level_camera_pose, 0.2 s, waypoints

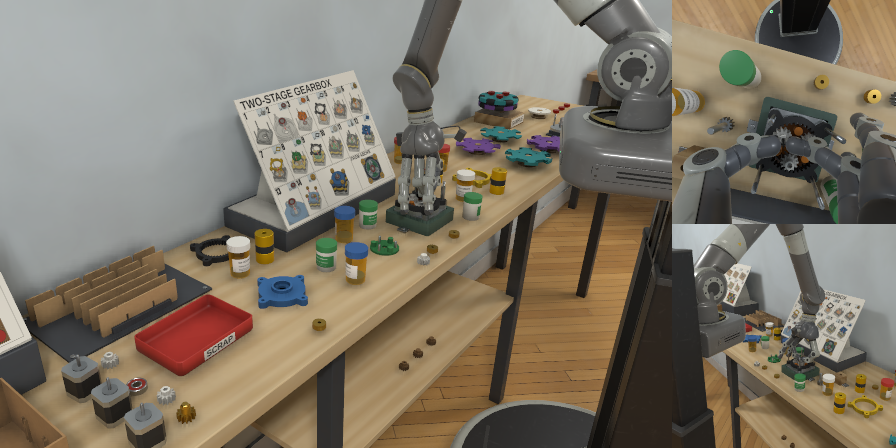R 236 573 1360, 18 98 -9, -46 0 -89, 5, tips 0 -16 158, 30 95 176, 0 13 161, -30 95 176. Base. Camera 647, 1 44 90, 100 -1 0
R559643590518598491454500411005t500500500i500500500m500500500r500500500 B500500500

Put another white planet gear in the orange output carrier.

R559645590518598491454500411000t500504498m500494497
